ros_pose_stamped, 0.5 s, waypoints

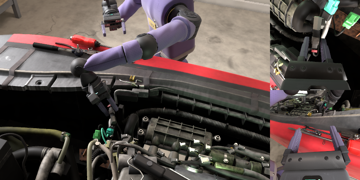R 323 20 126, 30 95 -12, 95 -31 -6, 68. L 468 300 22, -32 56 -77, 84 -21 -51, 26. Camera 690 858 744, -34 -60 -72, -89 46 3
right_pose: {position: {x: 0.3228, y: 0.0205, z: 0.1259}, orientation: {x: -0.619, y: -0.423, z: -0.521, w: 0.407}}
right_gripper: {position: 0.0680}
left_pose: {position: {x: 0.4681, y: 0.2999, z: 0.0220}, orientation: {x: -0.778, y: -0.527, z: -0.023, w: 0.342}}
left_gripper: {position: 0.0265}

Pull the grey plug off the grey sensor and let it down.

right_pose: {position: {x: 0.3225, y: 0.0203, z: 0.1260}, orientation: {x: -0.619, y: -0.423, z: -0.521, w: 0.407}}
left_pose: {position: {x: 0.4685, y: 0.2995, z: 0.0222}, orientation: {x: -0.778, y: -0.527, z: -0.025, w: 0.341}}
left_gripper: {position: 0.0000}
